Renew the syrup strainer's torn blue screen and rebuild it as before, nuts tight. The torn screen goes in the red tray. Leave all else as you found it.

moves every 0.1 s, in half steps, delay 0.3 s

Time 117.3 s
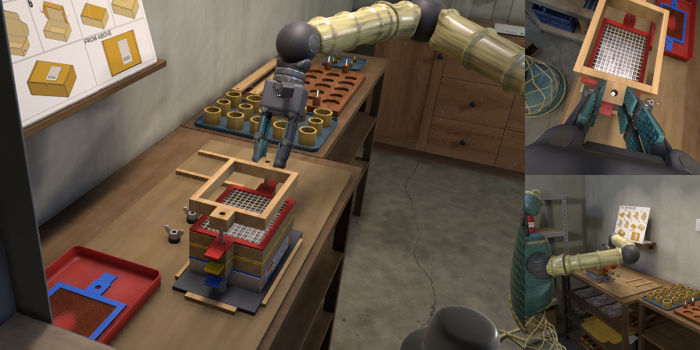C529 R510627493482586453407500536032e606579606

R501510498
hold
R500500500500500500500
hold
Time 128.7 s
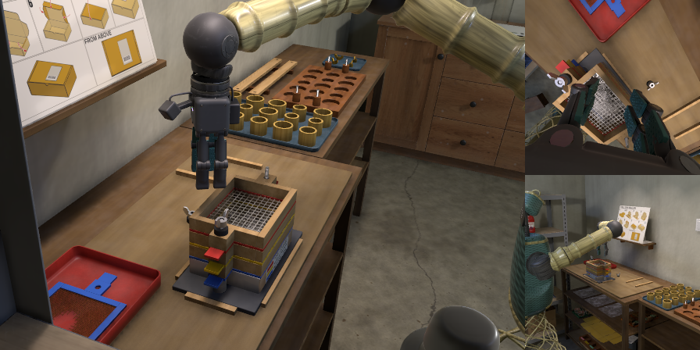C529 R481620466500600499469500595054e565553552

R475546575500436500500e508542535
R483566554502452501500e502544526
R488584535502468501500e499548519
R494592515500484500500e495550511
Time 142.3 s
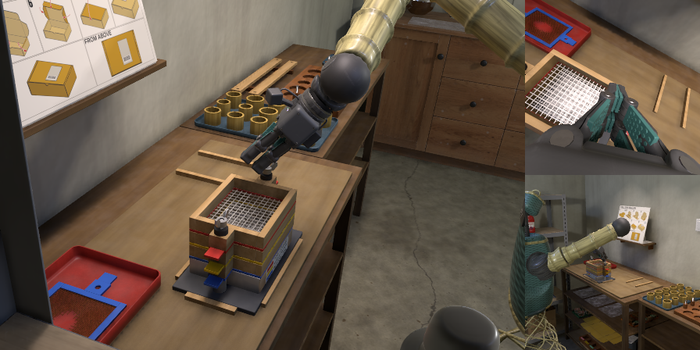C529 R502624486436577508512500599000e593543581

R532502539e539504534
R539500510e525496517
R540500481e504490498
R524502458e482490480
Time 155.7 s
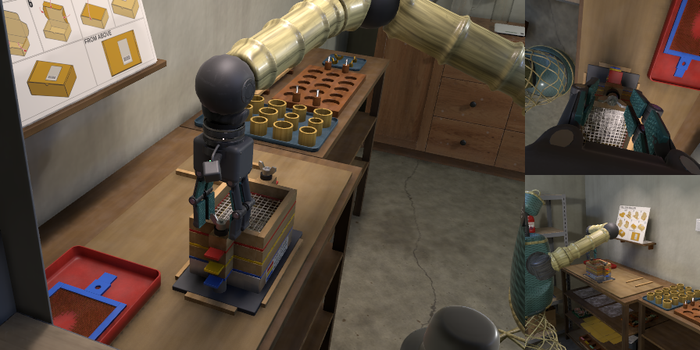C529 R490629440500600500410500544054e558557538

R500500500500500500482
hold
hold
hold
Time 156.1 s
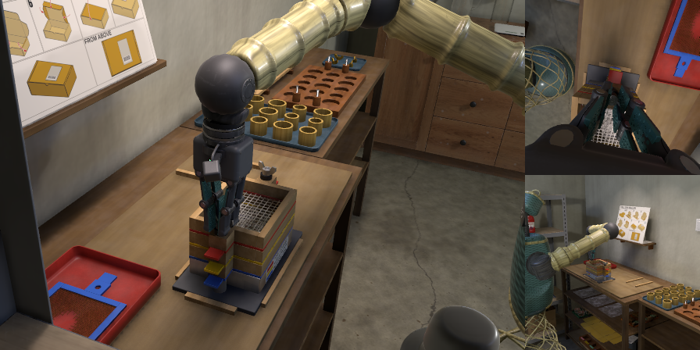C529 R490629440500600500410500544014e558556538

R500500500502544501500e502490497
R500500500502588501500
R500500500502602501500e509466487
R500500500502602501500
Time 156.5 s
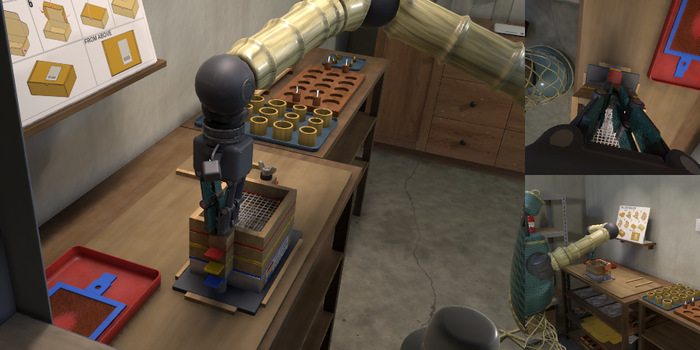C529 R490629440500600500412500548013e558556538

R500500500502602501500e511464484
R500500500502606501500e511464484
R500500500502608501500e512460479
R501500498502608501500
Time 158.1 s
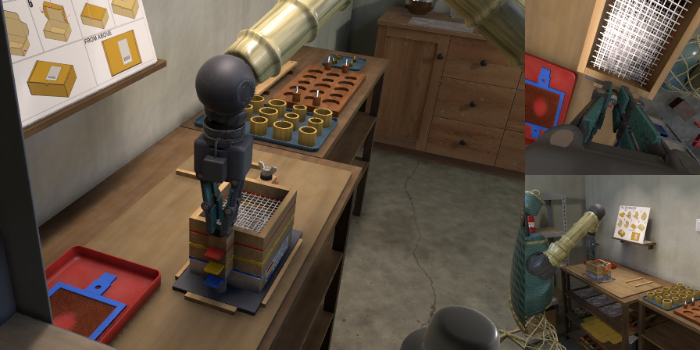C529 R490629440500600500595500470013e569525518

hold
hold
hold
hold
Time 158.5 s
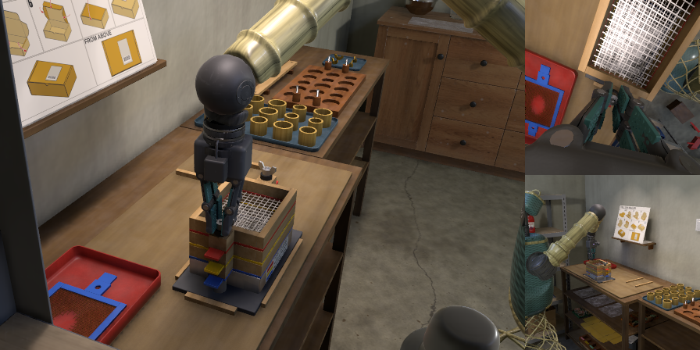C529 R490629440500600500597500478013e568525518

hold
R500500500500498500540
R500500500500498500540
R499500502500498500540
R500500500500500500530
R500500500500500500500
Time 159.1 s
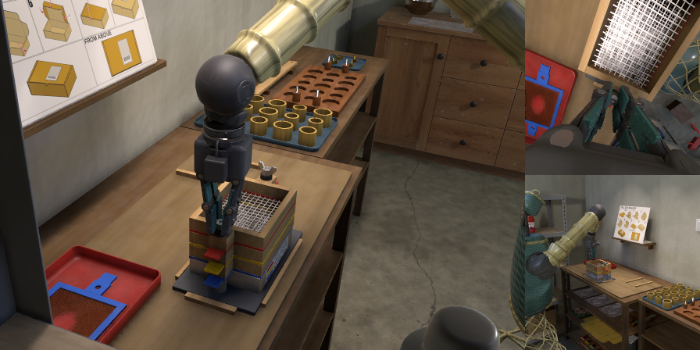C529 R490629440500600500598500478016e568525519

hold
R502490501500498500500
R502466504500492500500
R507452515500474500500e513490526
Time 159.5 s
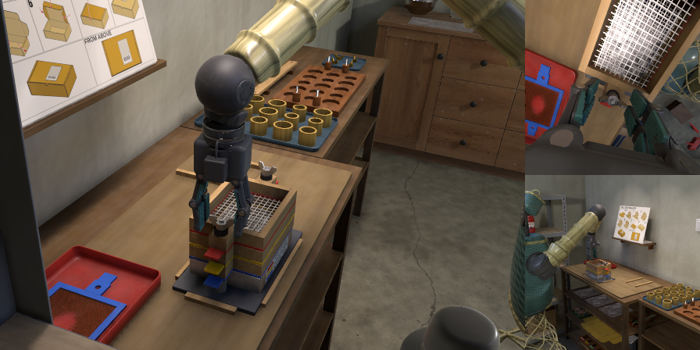C529 R490629440500600500598500479054e568526519

R515462535500444500500e511504558
R519480554500416500500e509520582
R521492565498400499500e510530592
R525496566499396497500e510538594
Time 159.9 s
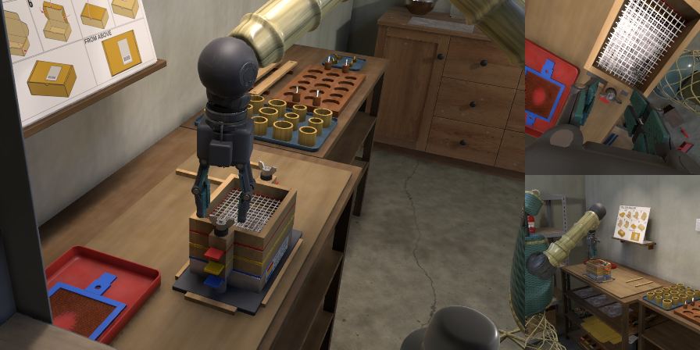C529 R491622442500600500600500494054e570524521

R525498566501394498500e512540591
R523500565500396500500e515540583
R523500565500396500500e518540580
R525498563501398498500e518540576
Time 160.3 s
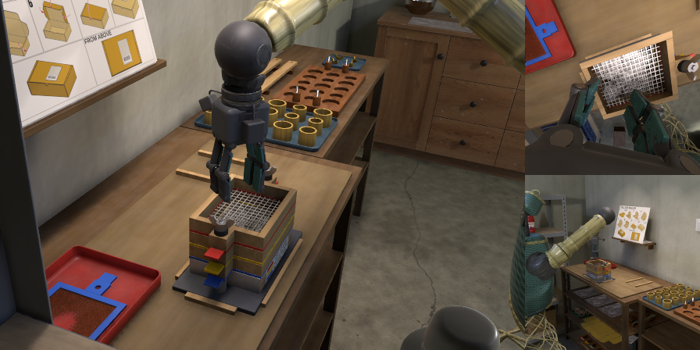C529 R496620456500600500577500564054e573529541

R523498562501398498500e521540572
R521500561500402500500e524538567
R521498561500402500500e526538564
R522498559501404498500e527538560
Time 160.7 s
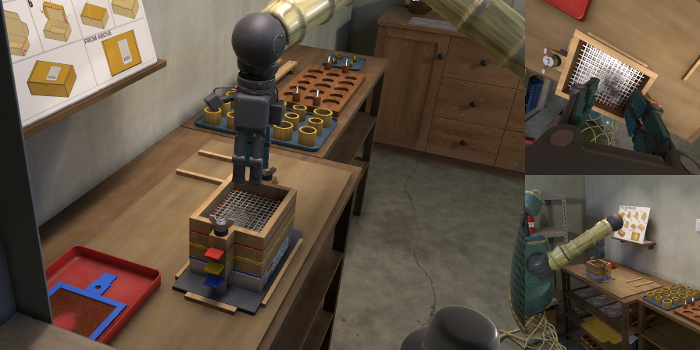C529 R502620471500600500508500600054e577538559

R519506550501416498500e522534549
R513512541501432498500e517530539
R511524527501454498500e509526526
R507534515500474500500e503524517
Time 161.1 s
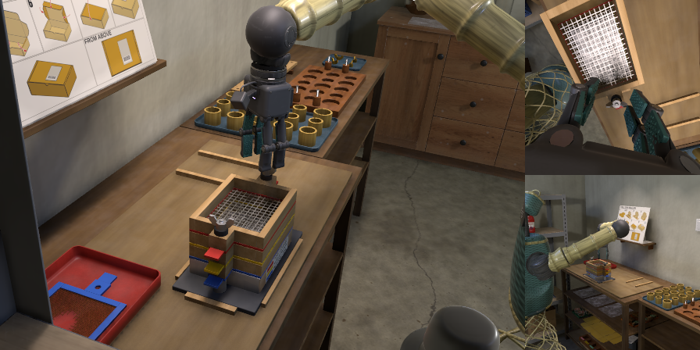C529 R507620484500600500440500580054e583547574

R503534507500488500500e499518509
R502532501e495516504
R500520500
R500508500
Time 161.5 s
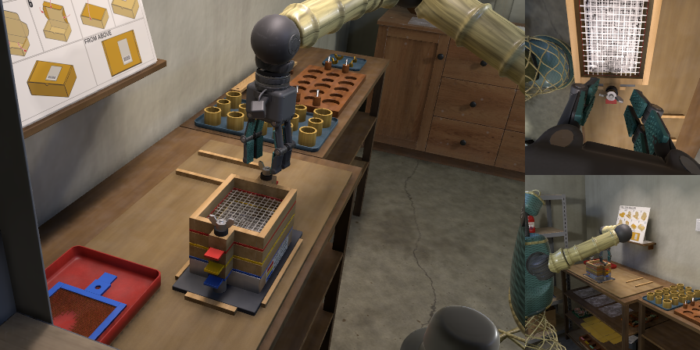C529 R508626490500600500418500558054e586553581

hold
R501500498
hold
R499500497500504500500
R501500496502512501500
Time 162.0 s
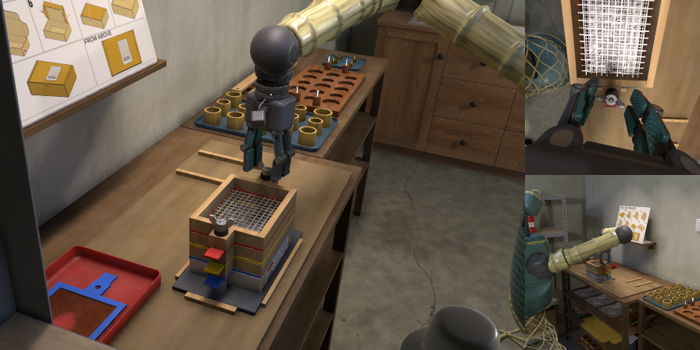C529 R508629490500600500418500557054e585555581

R502500497502512501500
R501498498500506500500
hold
hold
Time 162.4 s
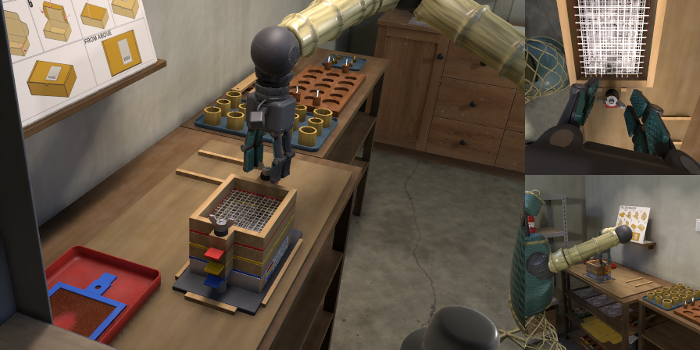C529 R509630489500600500421500562054e585555581

R501500498500500500460
R501500498500500500460
R500500500500500500460
R500500500500500500462
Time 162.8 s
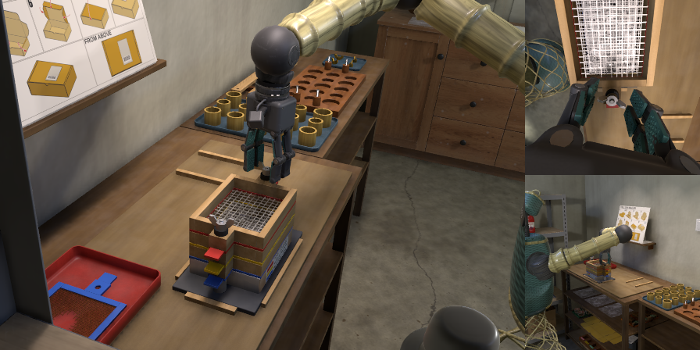C529 R509629489500600500422500563054e585554581

hold
hold
hold
hold
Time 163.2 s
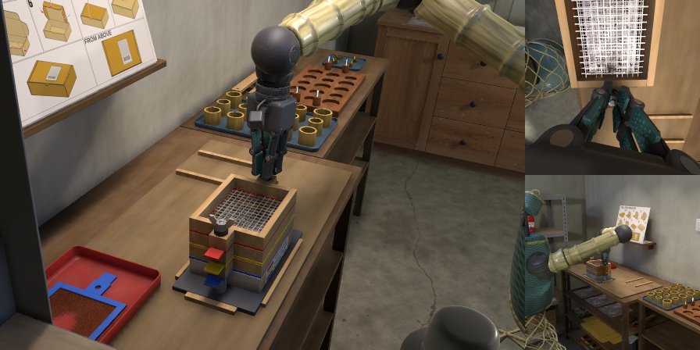C529 R509629489500600500422500563013e585554581

hold
R498500499500544500500e501490496
R498500499500590500500e504476491
R498500499500606500500e506468487
R500500500502606501500e508466488
R501500498502606501500
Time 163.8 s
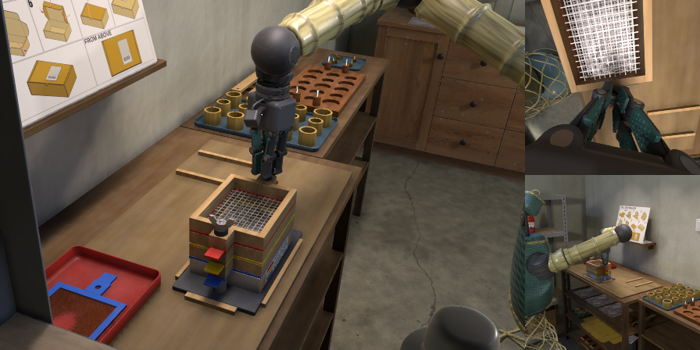C529 R509629489500600500439500579013e585553580

R501500498502606501500e507462483
R499500497500606500500
R499500497500608500500e508460478
R499500497502606501500e506462477
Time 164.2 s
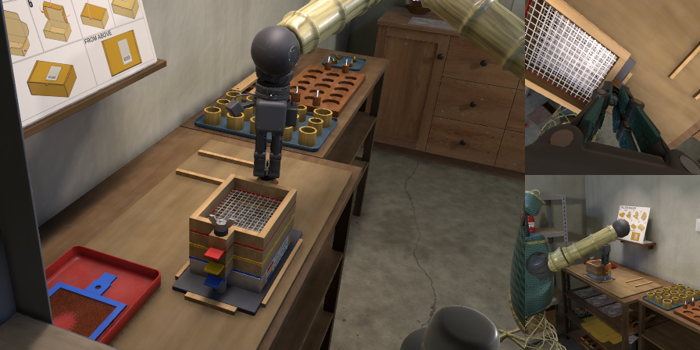C529 R509629489500600500514500599013e587546577

R499500497500602500500
R499498497500576500500e506468480
R499498497500552500500
R498498499500540500500
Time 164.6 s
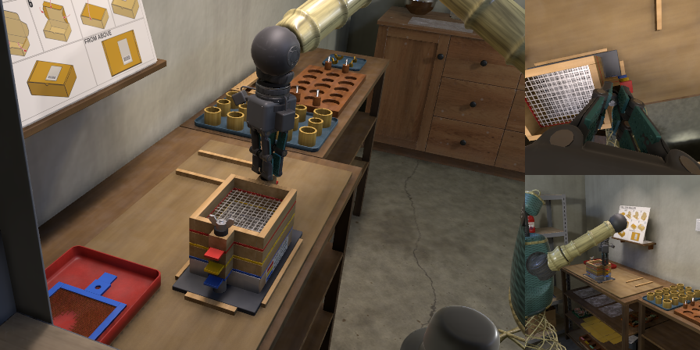C529 R509629490500600500581500559013e588538573

R498498499500538500500e502486489
R498498499500538500500
R500500500500494500500
hold
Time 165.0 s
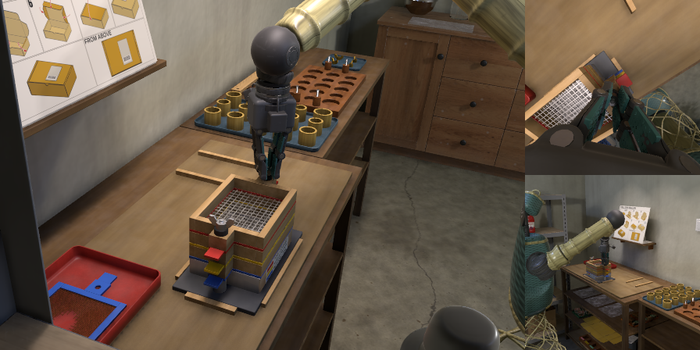C529 R509629489500600500597500524013e589532569

hold
hold
hold
R500500500500498500540
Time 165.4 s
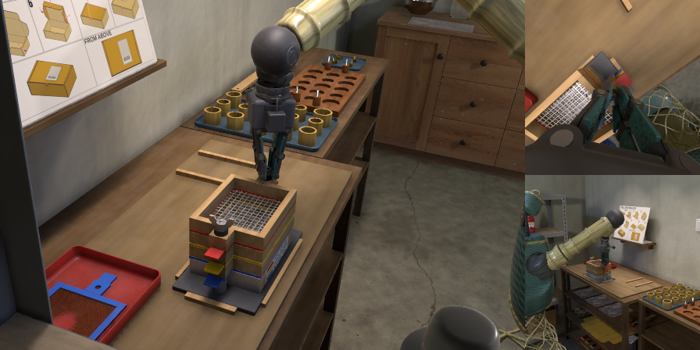C529 R509629489500600500598500522013e590531569

R500500500500498500540
R500500500500498500540
R498502499500498500540
R498500499500498500517
hold
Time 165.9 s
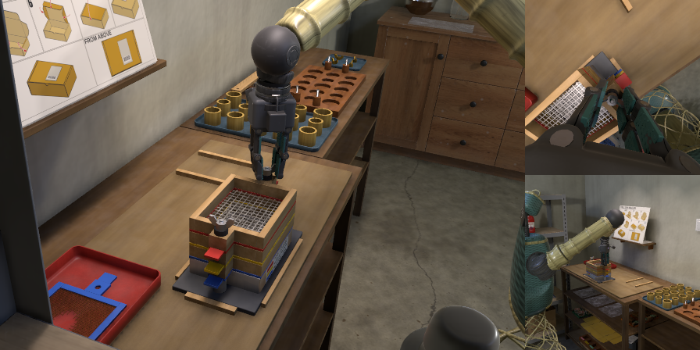C529 R509629489500600500597500523041e590531569

R503494499
R504474498e508492503
R508450496e518482502
R523434491e528470502
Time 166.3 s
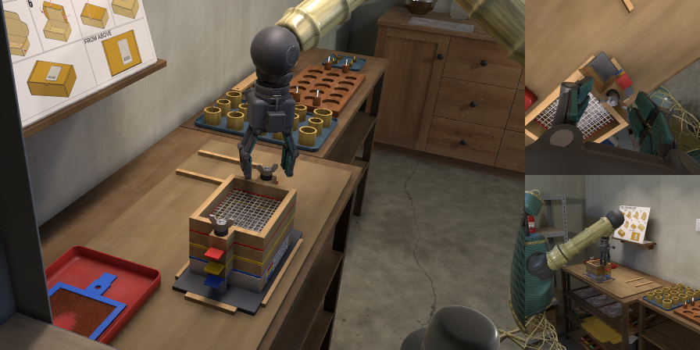C529 R509629489500600500597500524071e589531569

R539424486e537464503
R546420483e540460501
R547424481e539462500
R540432484e534466499
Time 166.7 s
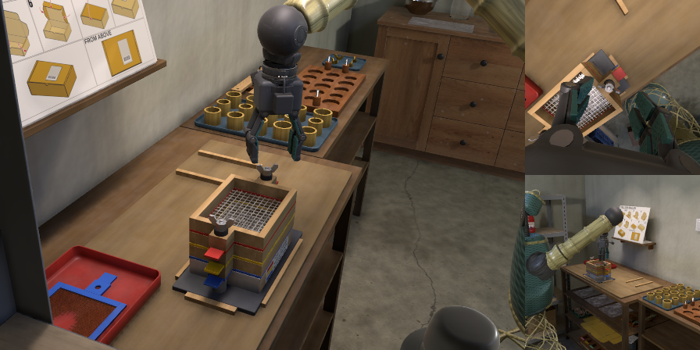C529 R512618488500600500597500524071e593527569

R535442488e530472499
R527458489e522482500
R517474493e512490501
hold
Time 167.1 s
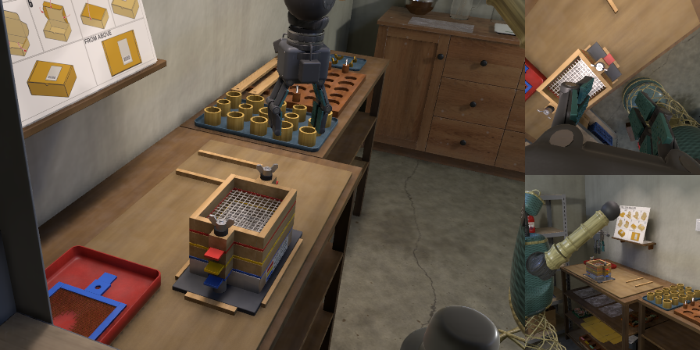C529 R522602485500600500597500524071e602519569

R501498498
hold
hold
hold
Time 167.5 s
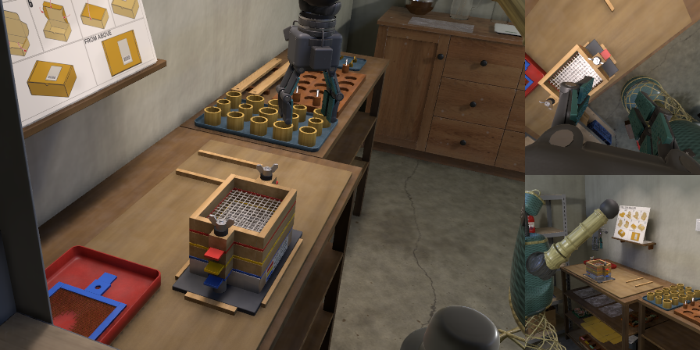C529 R525597483500600500597500524071e606516570

hold
hold
hold
hold
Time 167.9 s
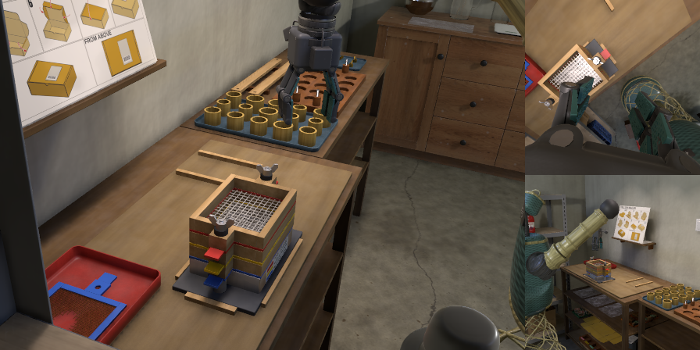C529 R525597483500600500597500524071e605516570

hold
hold
hold
hold
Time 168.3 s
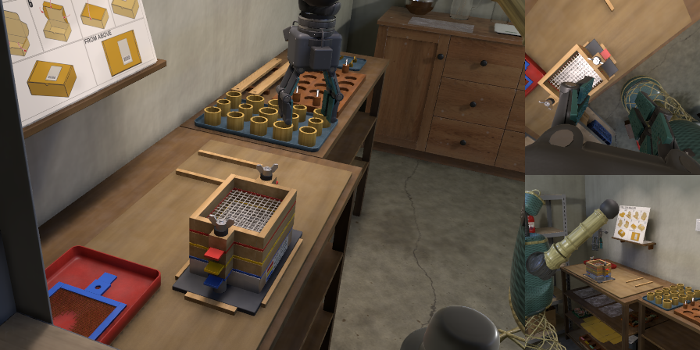C529 R525597483500600500597500524071e605516570

done
